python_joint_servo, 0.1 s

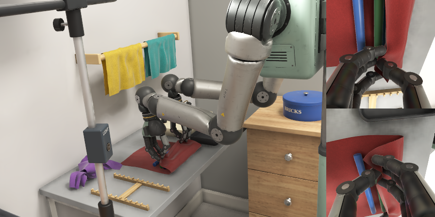R joints 15 -8 -16 86 -2 -112 -160, 495 -69 815, -17 0 -99, -99 0 17, 0, tips 0 -8 145, 23 -5 143, 0 9 149, -23 -1 145. L joints 14 -9 -9 88 -11 -113 22, 492 101 812, -17 0 -99, -99 -1 17, 0, tips 0 2 143, 23 -1 145, 0 -13 148, -23 3 143. Torso joints 802. Base. Camera -245 1092 1393, 55 -78 -31, -83 -55 -9
right.servo_j([0.268, -0.148, -0.272, 1.501, -0.041, -1.955, -2.793])
right.gripper.move(0.000)
right.move_thumb(0.000, -0.008, 0.145)
right.move_index(0.023, -0.005, 0.143)
right.move_middle(0.000, 0.009, 0.149)
right.move_ring(-0.023, -0.001, 0.145)
left.servo_j([0.239, -0.152, -0.159, 1.535, -0.184, -1.966, 0.391])
left.gripper.move(0.000)
left.move_thumb(0.000, 0.002, 0.143)
left.move_index(0.023, -0.001, 0.145)
left.move_middle(0.000, -0.013, 0.148)
left.move_ring(-0.023, 0.003, 0.143)
torso.move(0.802)
base.move(0.000, 0.000, 0.000)

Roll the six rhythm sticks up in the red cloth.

right.servo_j([0.268, -0.147, -0.273, 1.502, -0.041, -1.955, -2.791])
right.move_thumb(0.000, 0.007, 0.137)
right.move_middle(0.000, -0.006, 0.143)
right.move_ring(-0.023, -0.006, 0.143)
left.servo_j([0.241, -0.150, -0.161, 1.535, -0.184, -1.967, 0.393])
left.move_thumb(0.000, -0.007, 0.137)
left.move_index(0.023, 0.004, 0.143)
left.move_middle(0.000, 0.000, 0.143)
